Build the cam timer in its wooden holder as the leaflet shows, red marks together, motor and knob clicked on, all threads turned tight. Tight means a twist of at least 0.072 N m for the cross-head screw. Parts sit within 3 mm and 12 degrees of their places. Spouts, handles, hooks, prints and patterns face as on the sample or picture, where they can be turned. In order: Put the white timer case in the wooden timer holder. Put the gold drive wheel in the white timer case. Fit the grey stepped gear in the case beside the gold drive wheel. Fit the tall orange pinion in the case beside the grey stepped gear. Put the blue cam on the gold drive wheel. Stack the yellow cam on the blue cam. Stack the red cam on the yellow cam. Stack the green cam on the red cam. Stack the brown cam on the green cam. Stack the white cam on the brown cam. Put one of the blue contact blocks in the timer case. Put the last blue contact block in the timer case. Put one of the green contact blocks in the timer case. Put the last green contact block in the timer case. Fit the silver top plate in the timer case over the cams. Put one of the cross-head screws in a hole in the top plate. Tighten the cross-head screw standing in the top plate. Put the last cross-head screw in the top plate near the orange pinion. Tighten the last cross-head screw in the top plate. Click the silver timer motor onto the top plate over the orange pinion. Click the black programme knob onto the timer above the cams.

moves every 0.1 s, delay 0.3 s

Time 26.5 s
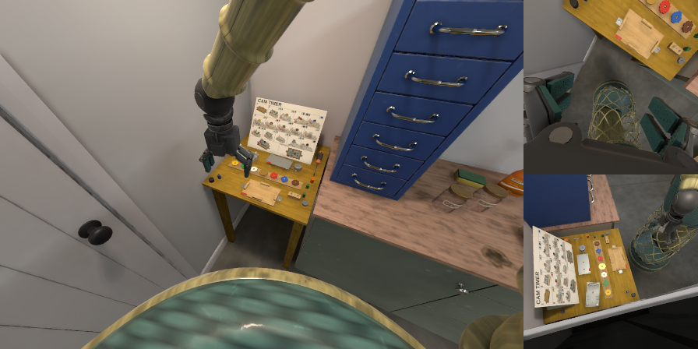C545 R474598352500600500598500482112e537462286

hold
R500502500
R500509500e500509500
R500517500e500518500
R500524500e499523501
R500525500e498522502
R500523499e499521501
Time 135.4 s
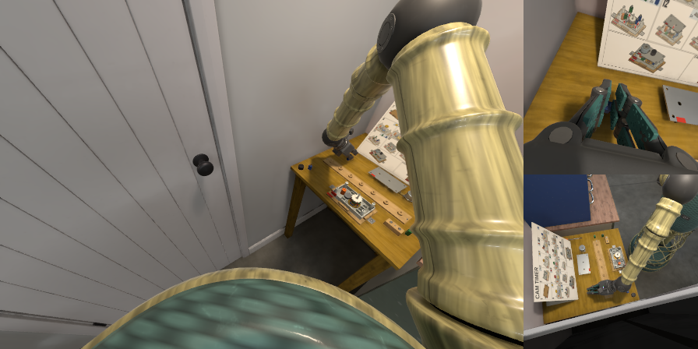C545 R616644428570565530540499408021e563511338

hold
R500497500
R500491500
R500482500500500500504
R500472500e505482488
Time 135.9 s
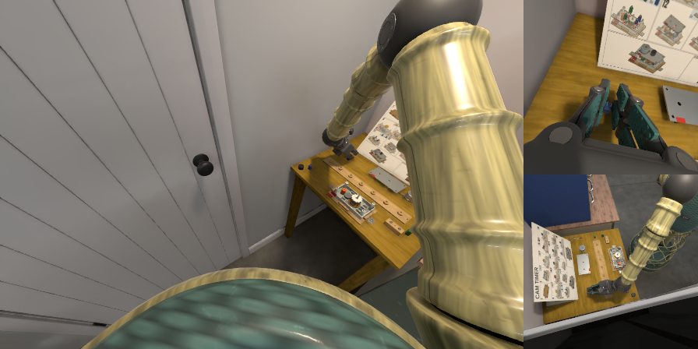C545 R616643428570565530540499408015e563510338

R500471499e506481487
R499478499e504486490
R499488501e502493495
R500496501e501498498
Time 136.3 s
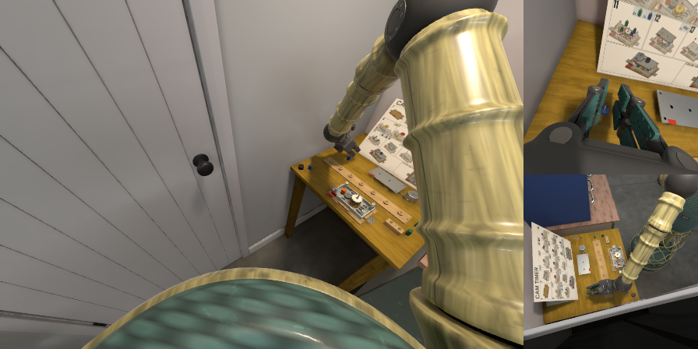C545 R616634428570565530540500408019e564504334

Re500499500
hold
hold
hold
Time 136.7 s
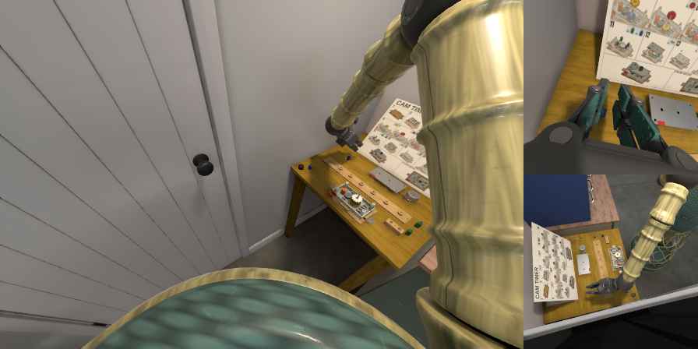C545 R616630428569565530540499408019e565502333

hold
R499499500
hold
hold
hold
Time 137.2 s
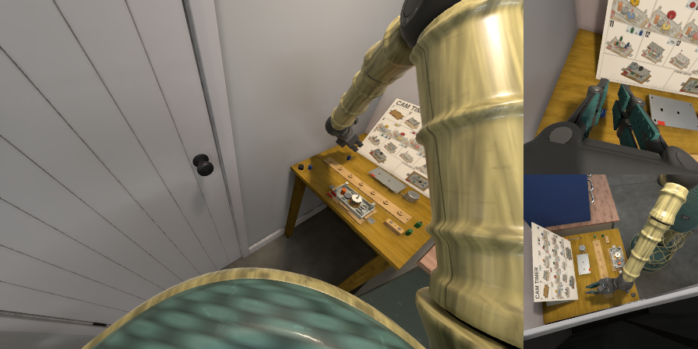C545 R616630428570565530540499408019e564502333

hold
R501500499500501500500
R502501497500502500500
R503501496500503501500
R504502494500504502500e499500500
R505502492500506503500e497501500
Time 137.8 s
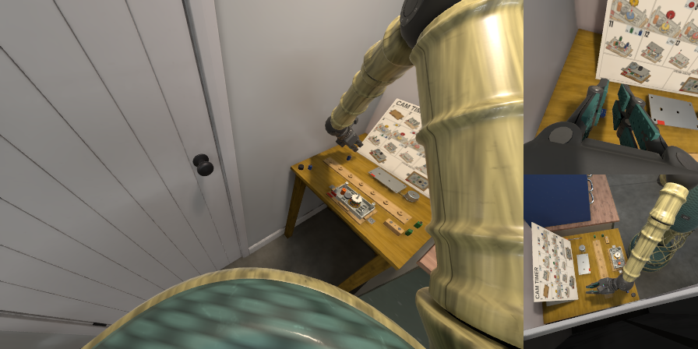C545 R616631427570566529538499408019e565502333

R504503491499507503500e498501500
R506504489499508503500e500501501
R507505488500509504500e499501501
R507505486500510505500e499501501
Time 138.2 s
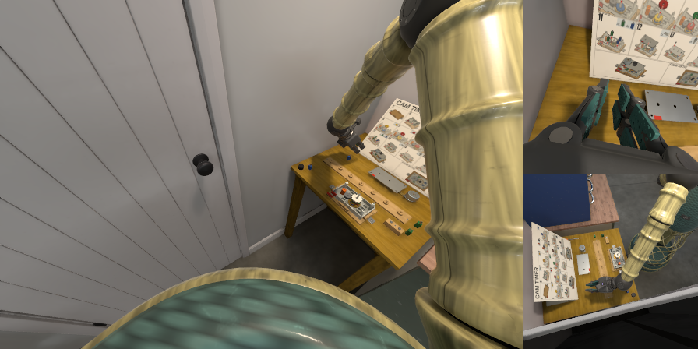C545 R618631424569569522530500405019e564502333

R506505485500511505500e499501501
R506505485500512505500e499501501
R505506485500513506500e499502501
R504506485500514507500e499502501
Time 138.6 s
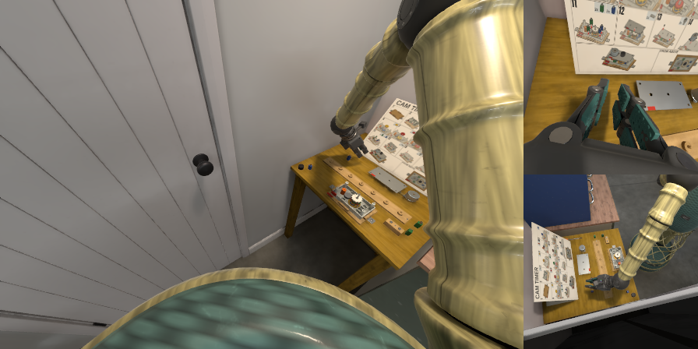C545 R621634419567573513517502401019e564502333

R503506485500514508500e499501501
R501506486501514509500e499501501
R500506486502515509500e499501501
R498506488502515509500e499502501
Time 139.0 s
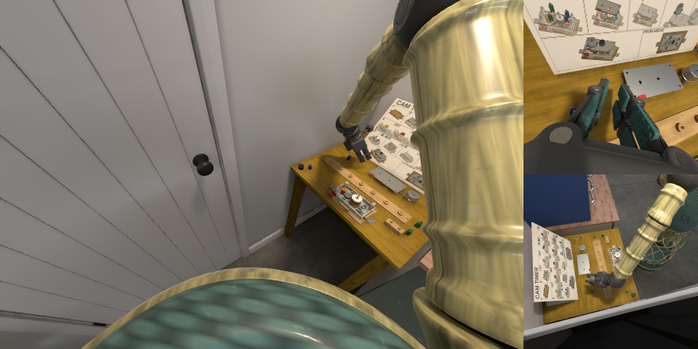C545 R623637412561579500496503400019e563503334

R497505490503516509500e499502501
R495504492503516510500e499502501
R495503494504515510500e499501501
R494503497505515510500e499501501
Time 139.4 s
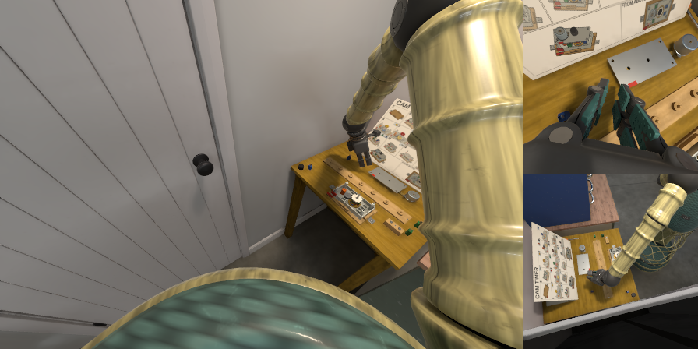C545 R622639406547588490470505405019e562503334

R493503499505515510500e499502501
R492502502506514511500e499502501
R492500505506514511500e499501501
R492498508507514510500e499501501
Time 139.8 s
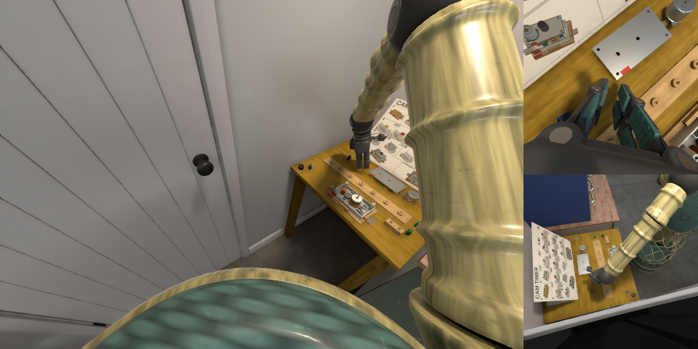C545 R619641405530595488449505414019e561504334

R493497510508513510500e499501501
R493496512508512510500e499501500
R494494513508512510500e499500500
R495493514509511509500e499500501
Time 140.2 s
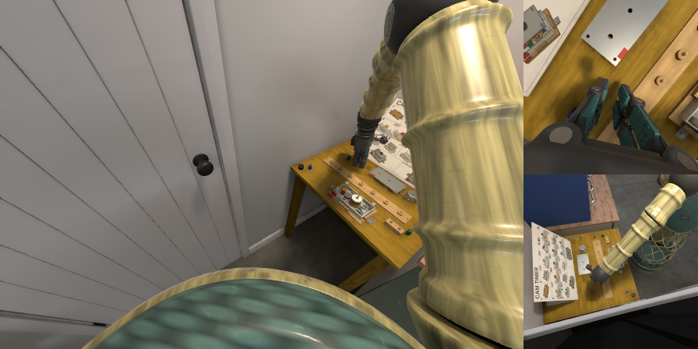C545 R616640408515599493434505425019e560505335

R496492516509511508500e499500500
R497492516509510508500e499501500
R497491517509509508500e499501500
R498490517509508507500e499500500
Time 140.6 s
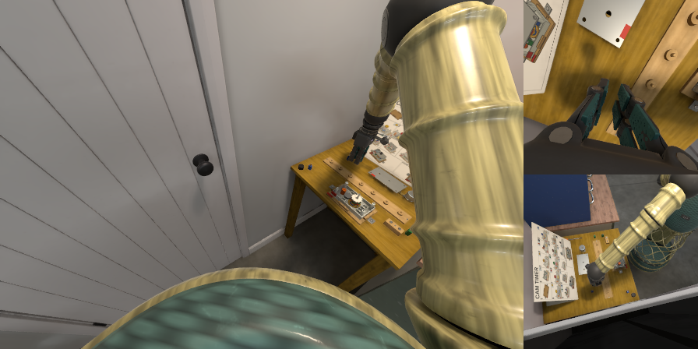C545 R614638415502600504421504439019e560505335

R499490516508508506500e500500500
R500490515507507505500e500500501
R500491514507506505500e499500500
R500491512507505505500e499500500
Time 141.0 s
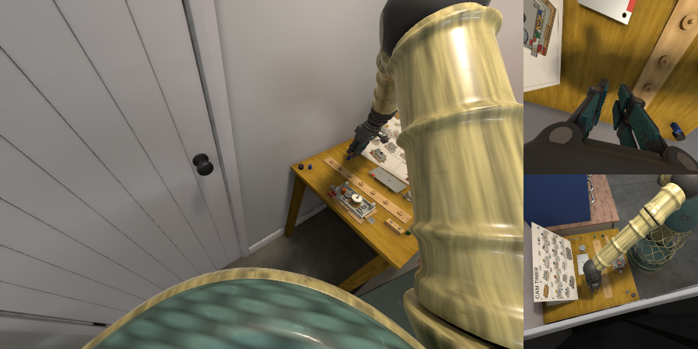C545 R613633423492598519413502451019e559506336

R501492510506505504500e499500500
R501492509505504503500e500499500
R500494508504503502500
R500496506503502501500e500500500
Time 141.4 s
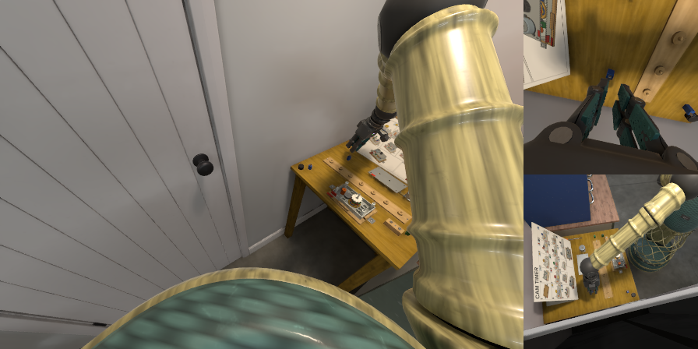C545 R614629428487595529409501458019e558506336

R500497503502502501500e499501500
R500498502e499501500
hold
hold
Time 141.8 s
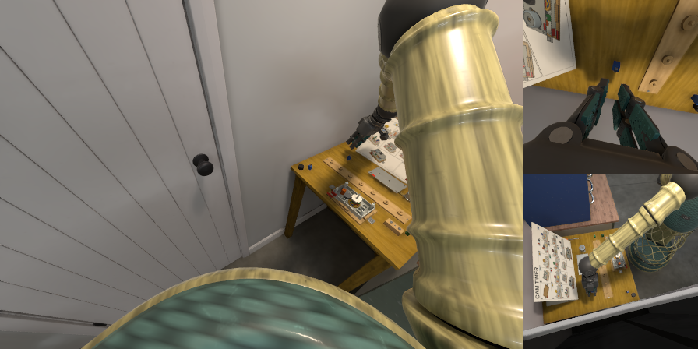C545 R614628430486594532408500461019e558506336

R500504499500500500497
R500510499
R500517499
R499522500501499500500
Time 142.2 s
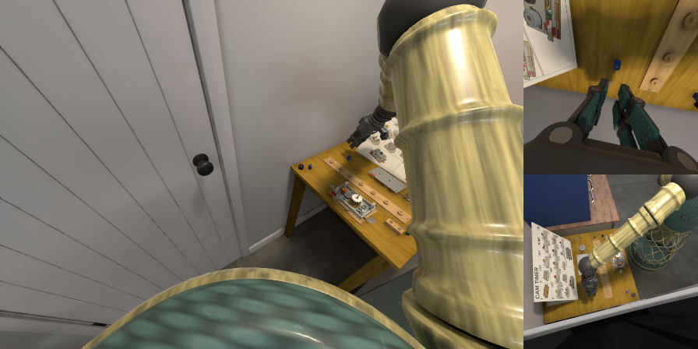C545 R614629430486594533408500461016e559506336

R499519500
R500512500
R500505499
hold
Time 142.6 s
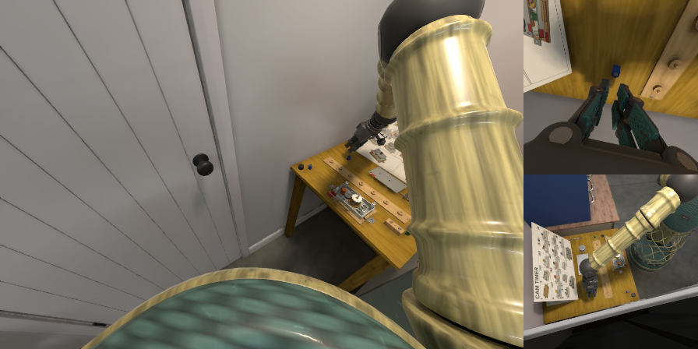C545 R614636430486593533408500460016e561509338

hold
R500500500
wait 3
R499503500
R499507500
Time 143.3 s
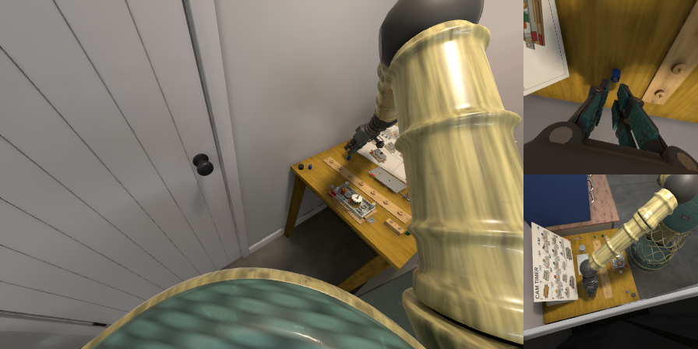C545 R614638430486593533408500460016e562510338

R499508500
R499507500499499501500e499506504
R499504500
R499501500500500500500
hold
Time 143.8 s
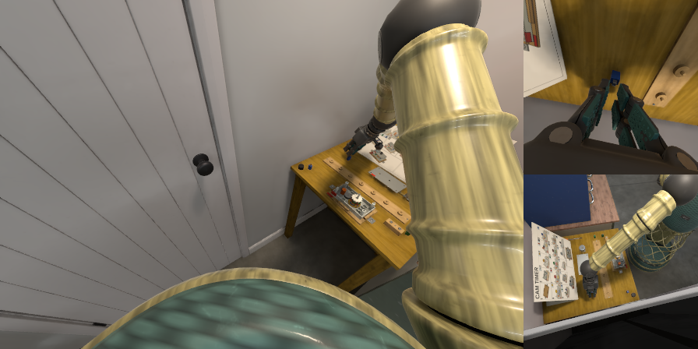C545 R614641430486593533408500460016e562512339

R500499500500500500484
hold
hold
R499500500
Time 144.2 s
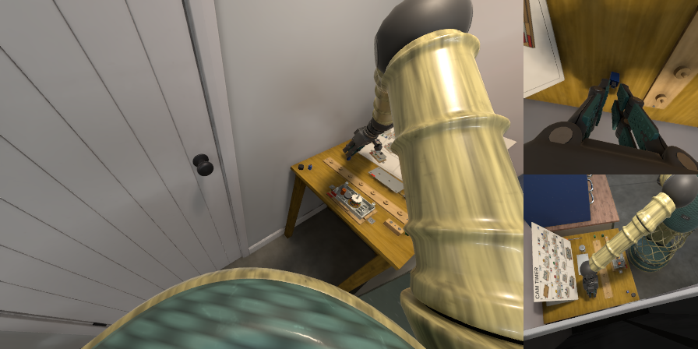C545 R614642430485593532409499460015e562513340

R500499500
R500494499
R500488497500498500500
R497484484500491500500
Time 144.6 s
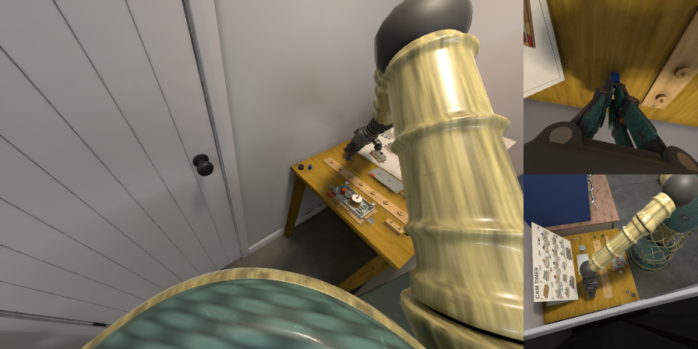C545 R614642430485593532409499460006e562513340

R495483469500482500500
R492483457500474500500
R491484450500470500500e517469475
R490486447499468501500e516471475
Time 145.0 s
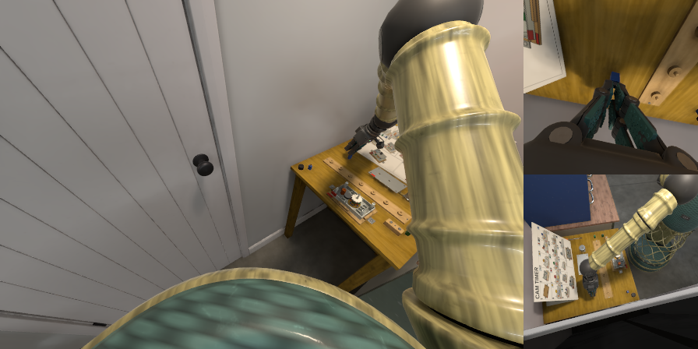C545 R613637426483593531413500451006e564505335

R490487446499467501500e516473476
R491488446499467500500
R492489445499468500500
R492489445499468501500
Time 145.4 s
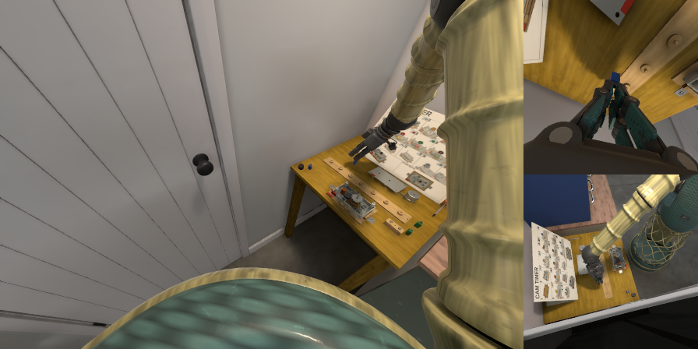C545 R609630405471593521442501419006e572492324

R491490447499468501500
R491492449498469500500
R492493450498471500500e498484482
R493495453499472500500e498486483
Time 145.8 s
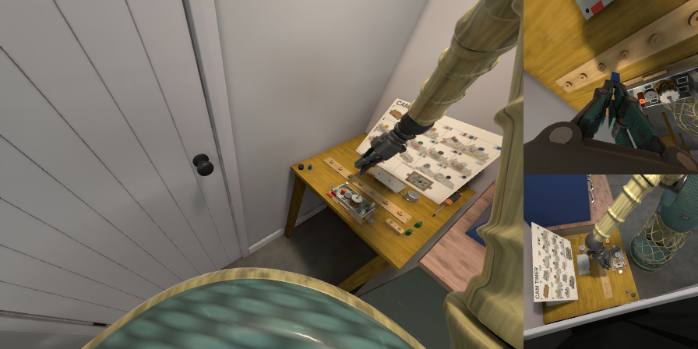C545 R605625379464593504491501400006e577482313

R493497455499473500500
R494502459499475500500
R494508464499478500500
R496515478499486500500
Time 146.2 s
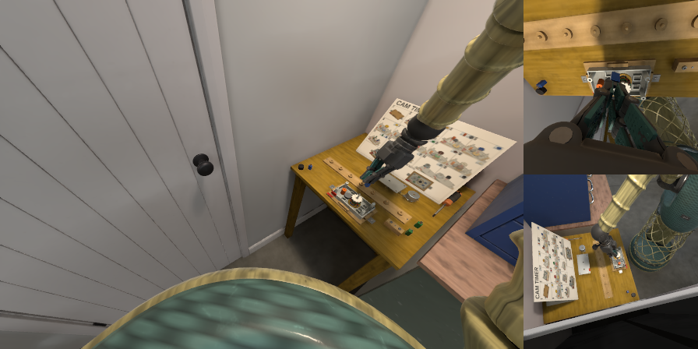C545 R602623361466593491528500404006e577475305

R498520491
R500520498500499500500
R500515500
R500507499
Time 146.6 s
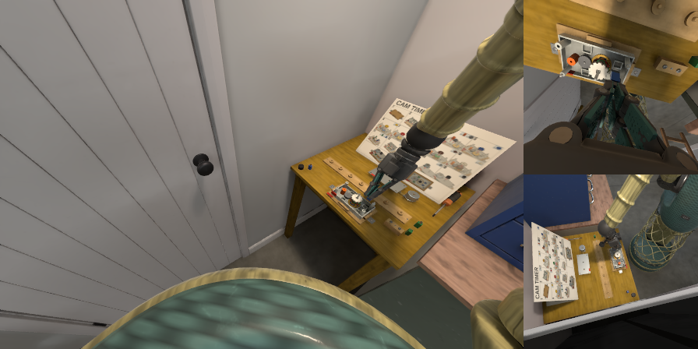C545 R600628348469593481552500414006e579475304

hold
hold
R499499501
hold
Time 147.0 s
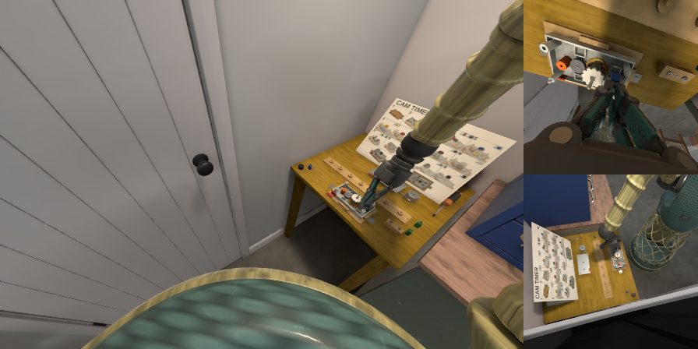C545 R600632348469593481552500414006e581477306

hold
hold
hold
R500500499
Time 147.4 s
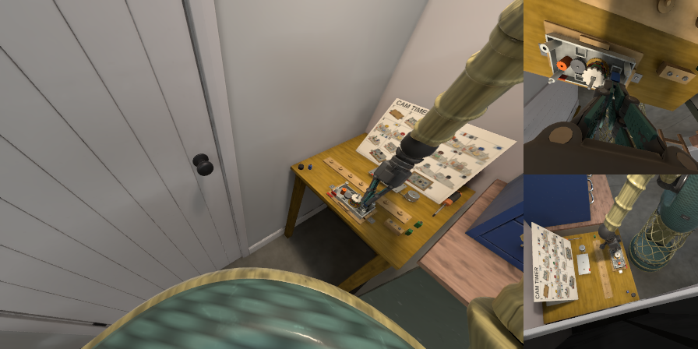C545 R600632348469593481552500414006e581477306

R501500499
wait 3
R500504500500500499500
R500508500499500499500
R500509500
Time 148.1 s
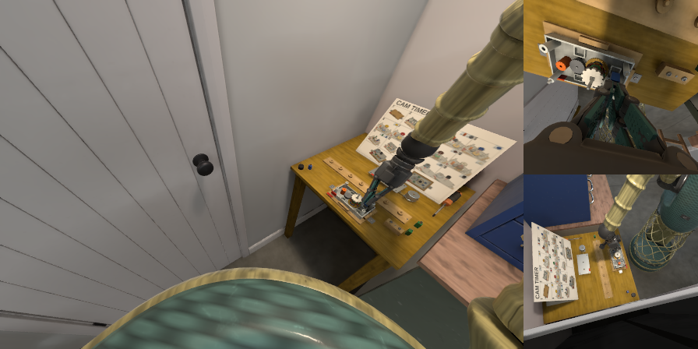C545 R600632348469593481552500414006e581477306

R500508500
R500507500
R500507500500500499500
R500505500
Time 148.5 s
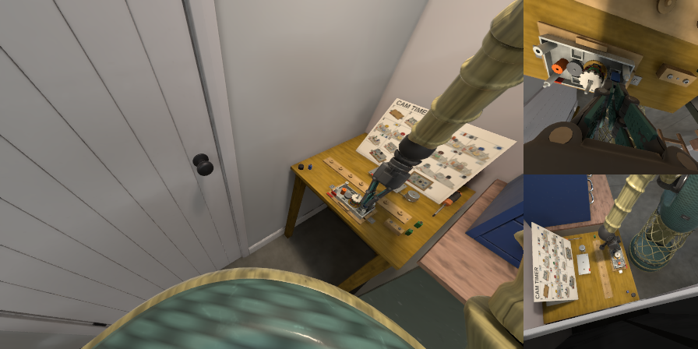C545 R601636348470593480552499414006e581479309

hold
hold
hold
R500500499
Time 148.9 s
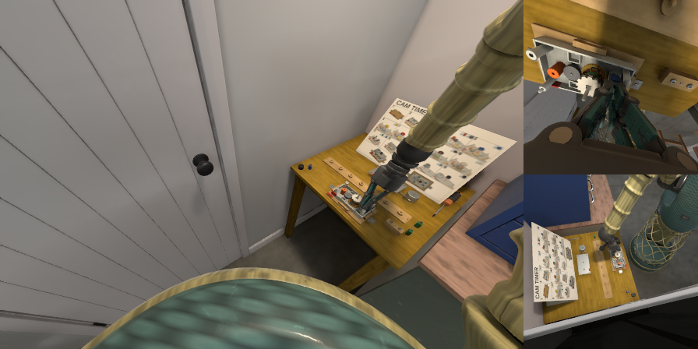C545 R600638348471594481552498414006e582480310

R500500499500500500510
R500500499500500500504
R500497499
R500493499
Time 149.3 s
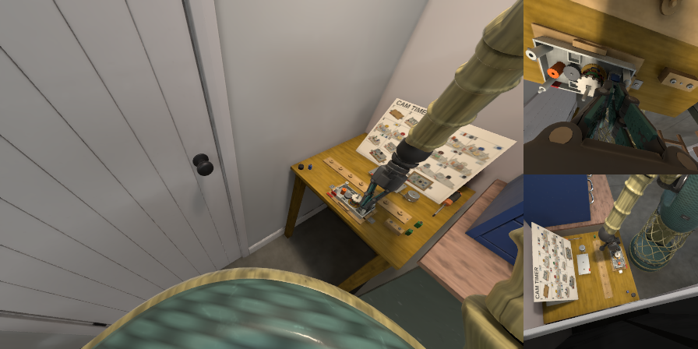C545 R601638348471594481552499415006e582480310

R498484502
R496473505500500499500
R491471515502499497500
R482477530505498493500e461491497
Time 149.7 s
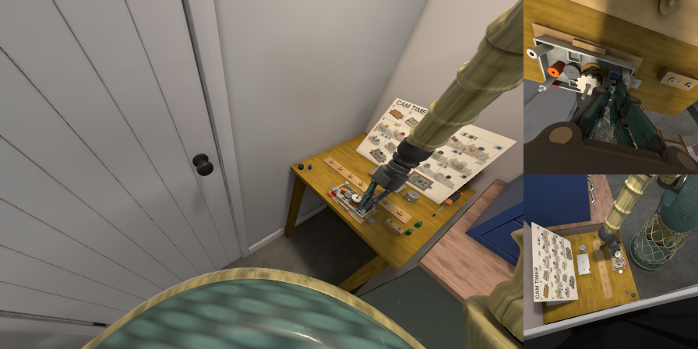C545 R601636348470594481552499414010e581478308

R475488542506498491500e453498507
R472497546506499490500
R472503547507498490500
R473505546508498491500
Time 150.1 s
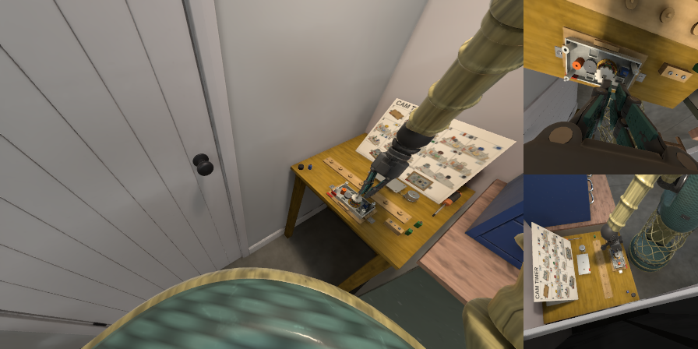C545 R595625357478596485553499415010e565474307

R473507546508498491506
R473509545507498490500e465516514
R473509544507498491500e480514512
R475509542507499492500e492512511
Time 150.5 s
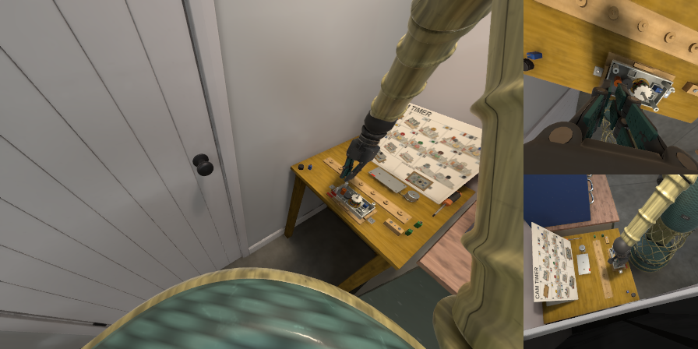C545 R584627377492599494555500417010e547480313

R478509539507499492500e494512511
R479510538507498492500e491514512
R479511535506498493500e490515513
R482512531505499493500e491516513
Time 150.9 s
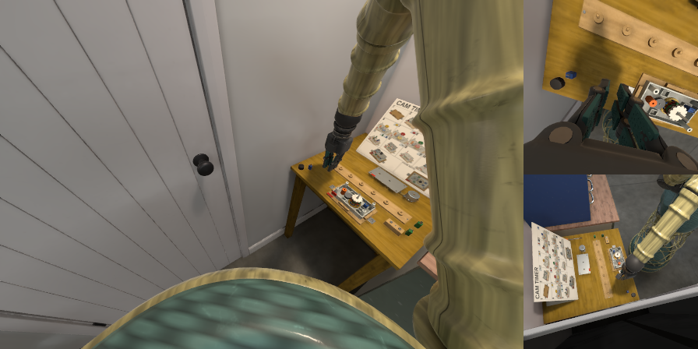C545 R572630396505600503557499418016e540485318

R487513523504499495500e496514512
R494513512e501510509
R499509503502500499500e503505505
R500504501
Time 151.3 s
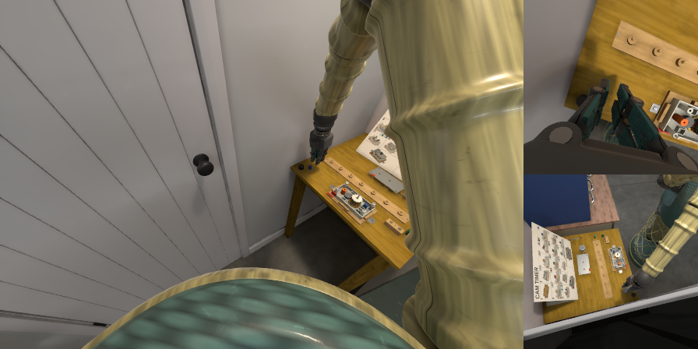C545 R564636411517598511560499420016e536492324

hold
hold
hold
R501499499
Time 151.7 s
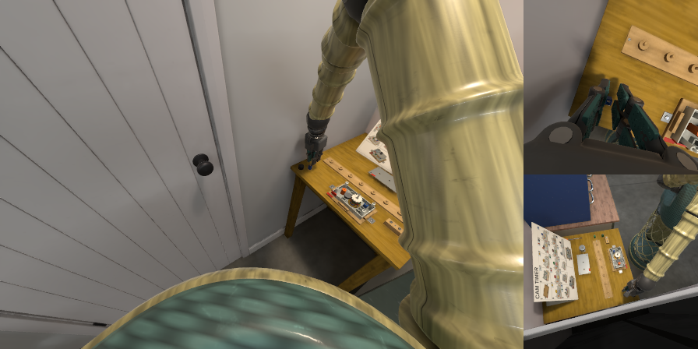C545 R563639413517598513559500420016e537494326

hold
hold
hold
R501504499
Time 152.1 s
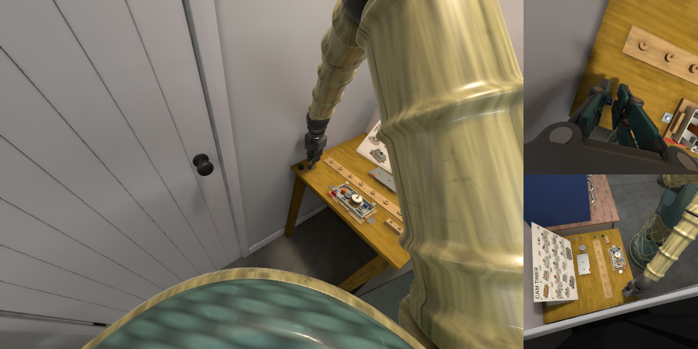C545 R563638412517598513560500420016e537494325

R501507498499501500500
R501509498
R500508499500501500500
R500505499
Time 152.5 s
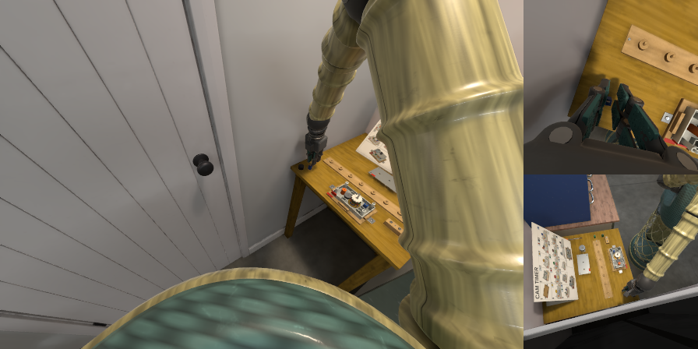C545 R564640412517598512559499419016e537494326

hold
hold
R500500500500500500484
hold
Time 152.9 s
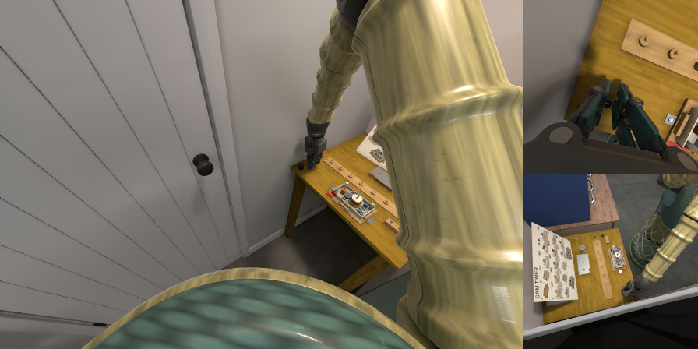C545 R564642412517598512558499419016e537496327

hold
hold
R500496500
R500491500
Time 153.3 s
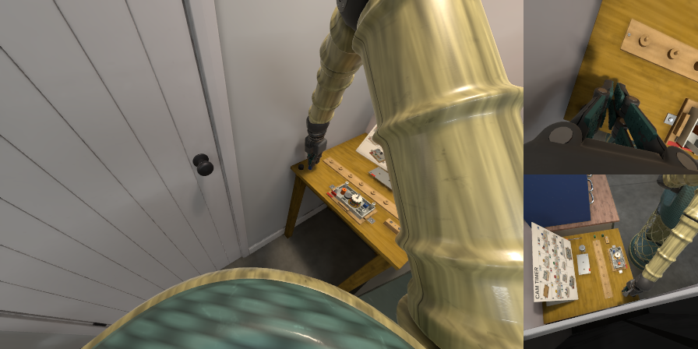C545 R564642412517598512558499419006e537496327

R502485495
R507480487
R514477476500501500500
R519477466
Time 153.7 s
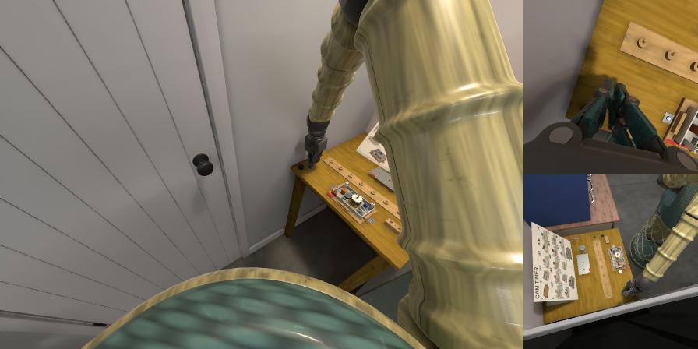C545 R564638410517598512558500419006e537493325

R523480459500502500500
R525482456499502500500
R526485455499502500500
R526487454
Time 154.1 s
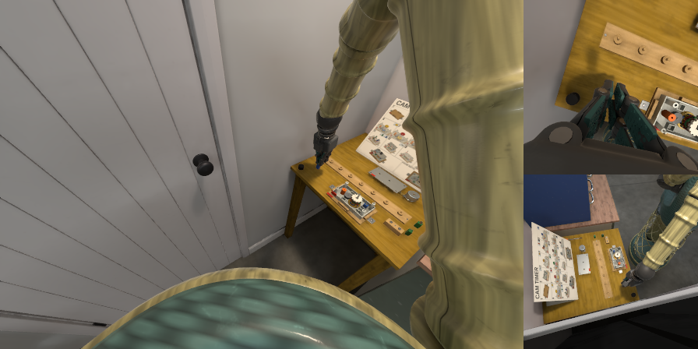C545 R572630397518598512557500418006e540482315

R526488455499502500500
R526489456499502500500
R525491458
R523494459499501500500
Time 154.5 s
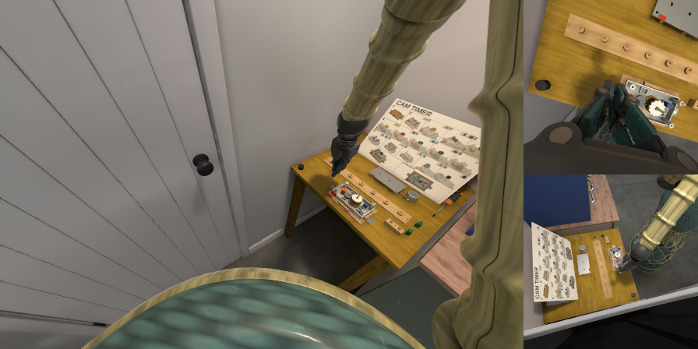C545 R584623375518598512555500416006e547471303

R522497460499502500500
R521500462
R519506467500501499500
R515514474500501499500
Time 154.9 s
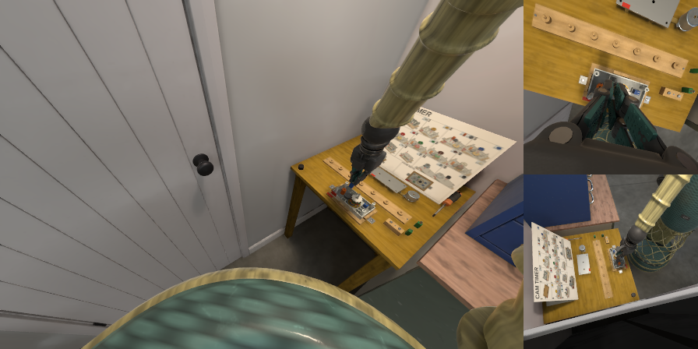C545 R594621358518598511553500415006e554465293

R509520483499501500500
R504523493
R502520499
R500516500
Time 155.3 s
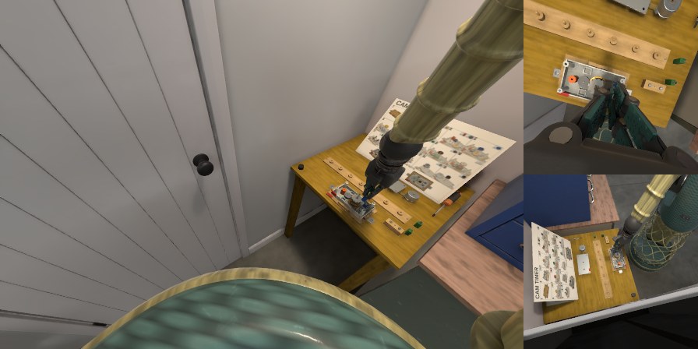C545 R600626348518598511552500415006e560464293

R499510500
hold
hold
hold
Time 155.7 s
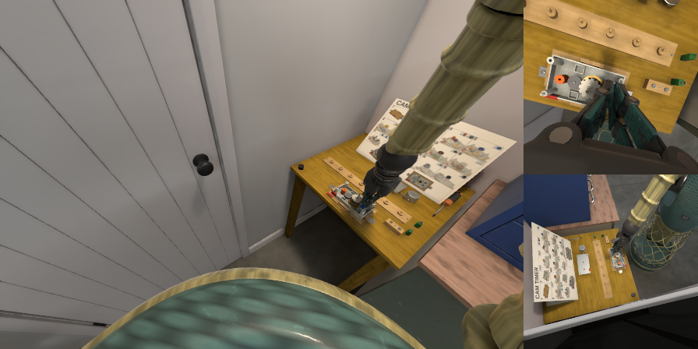C545 R600634348518598510552499415006e561468299

hold
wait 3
R499504501499500499500
R499507502
R500509501499500499500
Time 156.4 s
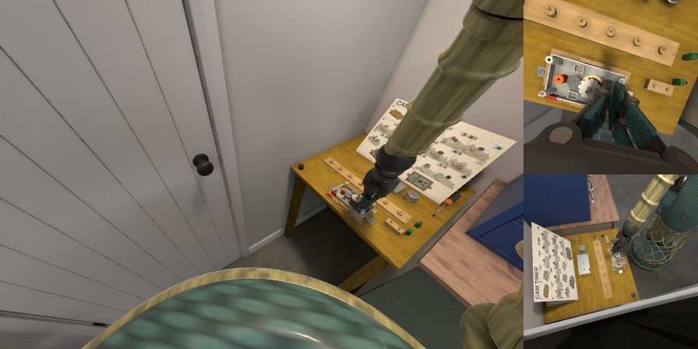C545 R600633348518598510552499415006e561468299

R501508500499500499500
R500507500
R499506500
hold
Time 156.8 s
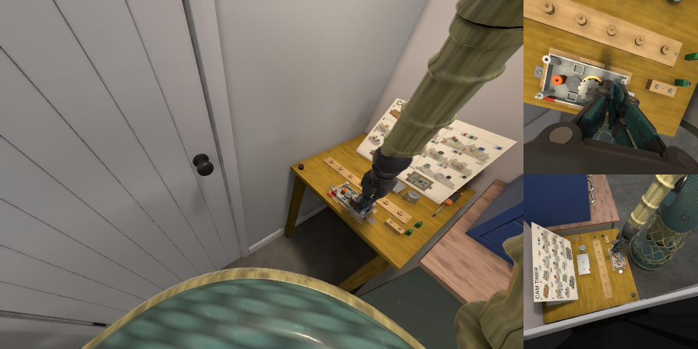C545 R600637348519598509552497415006e559471303

R500501500
hold
hold
R499500500500500500510
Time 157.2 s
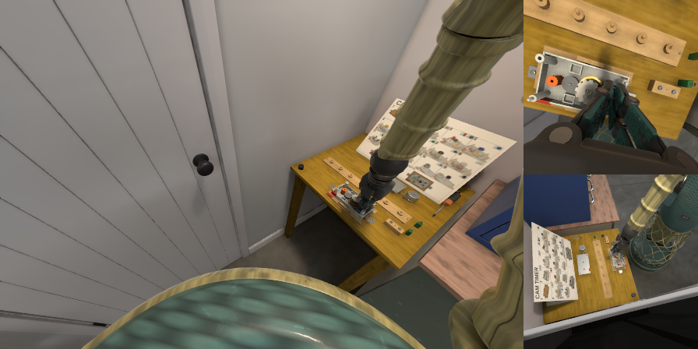C545 R600639348520598508552497415006e559472305

R499499500500500500504
R500499499
hold
hold
